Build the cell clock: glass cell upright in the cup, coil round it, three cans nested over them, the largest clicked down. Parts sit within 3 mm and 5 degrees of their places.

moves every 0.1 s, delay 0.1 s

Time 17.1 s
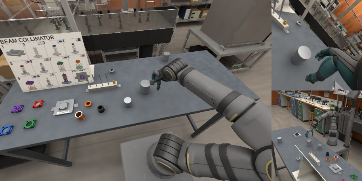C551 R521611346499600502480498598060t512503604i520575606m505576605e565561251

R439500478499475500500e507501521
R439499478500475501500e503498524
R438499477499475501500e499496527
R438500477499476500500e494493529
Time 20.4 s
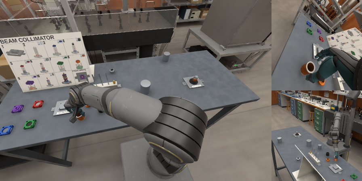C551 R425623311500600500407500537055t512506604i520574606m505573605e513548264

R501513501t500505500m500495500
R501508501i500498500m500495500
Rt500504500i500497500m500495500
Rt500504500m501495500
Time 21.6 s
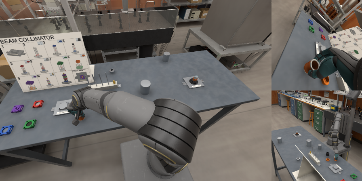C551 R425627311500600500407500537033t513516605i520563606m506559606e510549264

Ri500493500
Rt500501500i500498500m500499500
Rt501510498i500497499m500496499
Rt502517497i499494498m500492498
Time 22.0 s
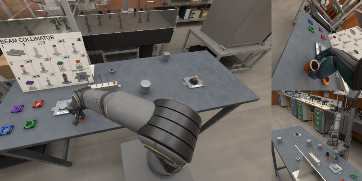C551 R425627311500600500407500537032t512515605i520558606m506559605e510549264

R501493501t502521495i499491497m499491497
R501482501
R503468502t501517496
R509457503t501513497i499492498m500494498
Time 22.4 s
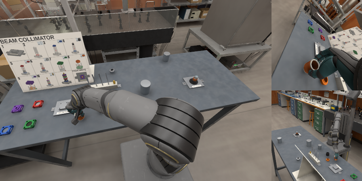C551 R425625311500600500407500537028t513518604i520559605m505557605e511548264

R517452506499502499500t501514497i499491498m500493498
R531453512499507499500t501516496
R544457520500513500500t501519495i499490497m500492497
R556465525501518501500i498489497m500491497
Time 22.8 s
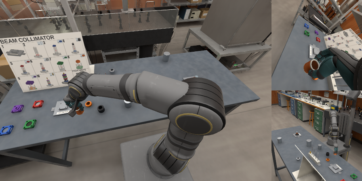C551 R431611312501600499408501540028t513518604i520558605m505557605e525547274

R564474526501520501500t502519495
R567485526501521500500
R569493526501522499500e553515491
R569497526500523499500e548516486
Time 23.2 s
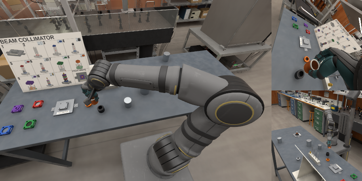C551 R451603320499600500419499559027t512518604i520558605m505556605e545550279

R569499526500524499500e543516482
R569499526500524499500e537516477
R568500525500525499500e532515474
R567500525500525499500e526514473
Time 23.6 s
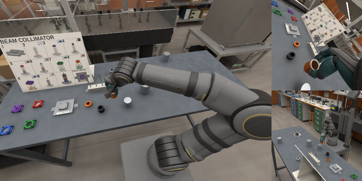C551 R472602329499600500437499578027t512518604i520558605m505556605e560556274

R566500525500525499500e521513472
R565500524500525499500e515511472
R564500524500525499500e511509473
R564500524500525499500e507507475
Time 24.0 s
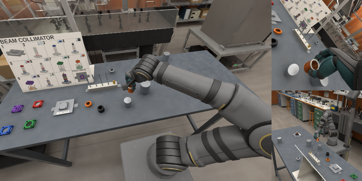C551 R493602336499600500461499592027t512518604i520558605m505556605e568560266

R564500524499525499500e503505477
R565500524500525499500e500503479
R565500524500525499500
R566500525500525499500
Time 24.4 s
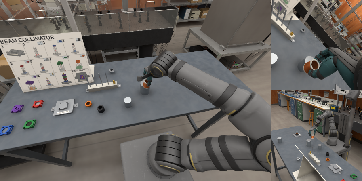C551 R514602344499600500487500599027t512518604i520558605m505556605e570562258

R567500526500524499500e491495490
R568500526500524499500e491493495
R568500526500524499500e490492500
R569500526500524500500e488490504
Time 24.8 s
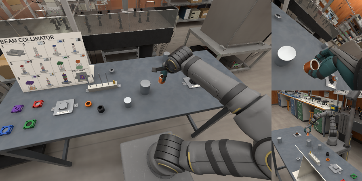C551 R535602352499600500514500599027t512518604i520558605m505556605e568562255

R569500526500523499500e488490509
R569499526500521499500
R569499526500520499500
R569499526500518499500e494494522
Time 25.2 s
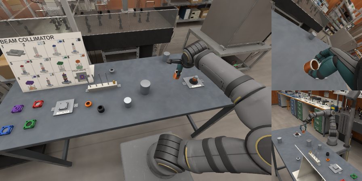C551 R557603360499600500538501592027t512518604i520558605m505556605e564559257

R568500526501515499500e501499526
R567501526e511507527
R564504525501505499500
R555509521
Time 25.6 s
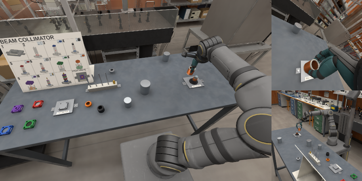C551 R579603368499600500552501585027t512518604i520558605m505556605e564558265

R543514516
R526517510
R512516505
R504511502t501519495
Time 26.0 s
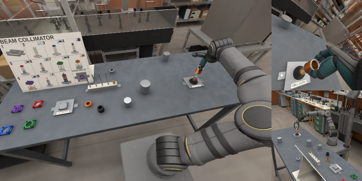C551 R592607373499600500553500585027t512518604i520558605m505556605e570562271

hold
hold
R499500500
hold
hold
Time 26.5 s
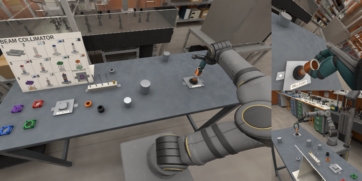C551 R593609373500600500553500585027t512518604i520558605m505556605e570563271

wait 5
R499500500
hold
hold
hold
R500500500499500499500
R500501499
R500503499499500498500
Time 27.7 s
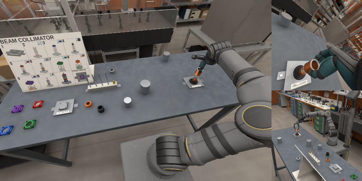C551 R592610373500600500553500585027t512518604i520558605m505556605e570563271

R500505499
R500508500
R500512500
R500516500
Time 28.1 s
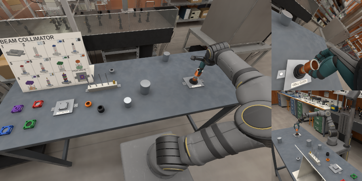C551 R592611372502600499553500585027t512518604i520558605m505556605e570562271

R500519500
R499519500
R499518501
R499515501
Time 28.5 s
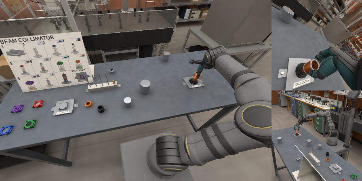C551 R592617372502600499553500585027t512518604i520558605m505556605e570563271

R500511501
R500507500
hold
hold
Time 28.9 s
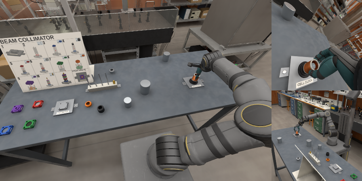C551 R592621372502600499553500585027t512518604i520558605m505556605e571563272

hold
Rt501515497i499492498m500493497
R500498501t500505499i500497499m500498499
R500497501t500499500i500501500m500501500
R499494501t500499500i500501500m500501500
R499485500t500499500i500502500m500502500
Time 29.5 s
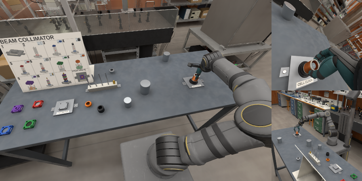C551 R592621372502600499553500585030t512516604i520559605m505557605e571563272

R497475499t500498500i500503500m500502500
R487467495t500495500i500506500m500507500e492492492
R472466490500499500500t501490500i500511500m500513500e487488487
R455472483499495500500t501486500i500515500m500517500e484487478
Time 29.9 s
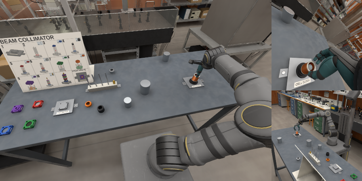C551 R591614372502600500553499585035t512514604i520563605m505560605e569562271

R443480478499489500500i500512500m501514500e486489472
R435489474499484500500e491494469
R432495473499481500500i500503500e498500469
R430498473499479501500e504506472
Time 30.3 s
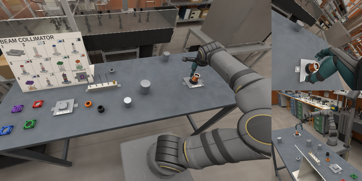C551 R575607366502600500545499589064t513501605i520577605m505577605e565558263

R430499473499478501500e508510477
R430500473499476501500e511512481
R430500473500476501500e513512486
R431500473500475501500e513512492
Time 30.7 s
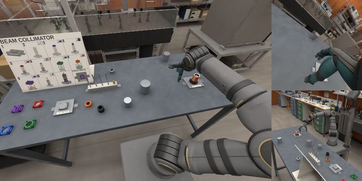C551 R553606357502600500523500597066t513500604i520578605m506578605e566560255

R432500473499475501500e513511498
R433500473499474501500e512510504
R433500474499474501500e511508509
R433500475499474501500e509505514
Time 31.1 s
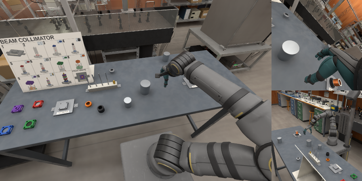C551 R531606348502600500496500600066t513500604i520578605m506578605e570564253

R434500475499474501500e506503519
R434500475499474501500e504500522
R433500474499474502500e500496526
R432500474499474502500e495493529
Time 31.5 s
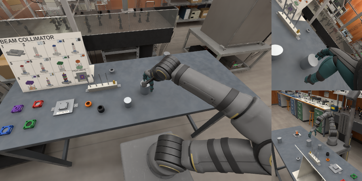C551 R510606340502600500468500595066t513500604i520578605m506578605e572564258

R431500473499475502500e490489531
R430500473500475501500e484487532
R430500473500475501500e478484532
R430500473500476501500e471483531
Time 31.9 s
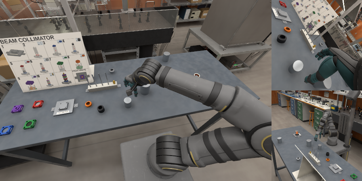C551 R488606332501600500443501582066t513500604i520578605m506578605e569561267

R431500473499477501500e466482528
R433500474499479502500e462482524
R437500475499482502500e460483519
R446499479500485502500
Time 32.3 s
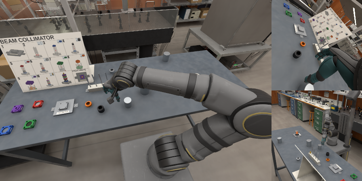C551 R466606323501600500424501565066t513500604i520578605m506578605e559555276

R458499484500489501500
R473499490500493501500
hold
hold
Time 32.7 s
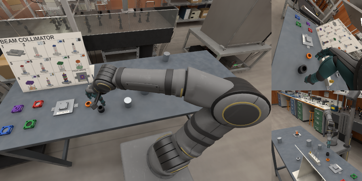C551 R451606317501600500416501554066t513500604i520578605m506578605e548551279

hold
hold
B500499500
B501491500
